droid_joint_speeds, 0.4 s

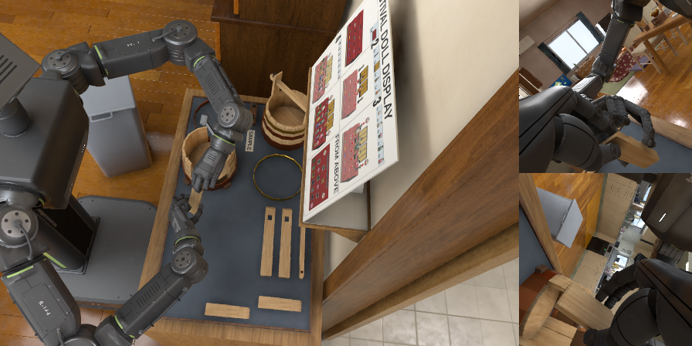R joints 44 48 -51 109 130 -62 -142, 423 -40 158, 36 85 -38, -91 41 7, 31, tips 13 16 105, 21 60 106, 6 60 106, -8 36 47, -18 35 43. L joints 90 34 -88 93 142 -63 -67, 440 -12 215, -18 -32 -93, 37 86 -36, 2, tips 12 -30 104, 20 -44 106, 5 -46 105, -8 -33 52, -18 -33 47. Torso joints 619. Base. Camera 571 -463 1183, 2 46 -89, 99 8 6

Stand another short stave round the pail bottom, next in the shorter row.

[0.00, 0.00, 0.00, 0.00, 0.00, 0.00, 0.00, 0.46, 0.000, -0.011, 0.000, -0.003, 0.017, 0.000, 0.000, 0.013, 0.000, 0.000, -0.002, 0.012, -0.001, -0.005, 0.010, 0.00, 0.00, 0.00, 0.00, 0.00, 0.00, 0.00, 0.99, 0.001, -0.003, 0.000, 0.000, 0.000, 0.000, 0.000, 0.000, 0.000, 0.000, 0.000, -0.003, -0.001, 0.000, -0.006, 0.000, 0.000, 0.000, 0.000]
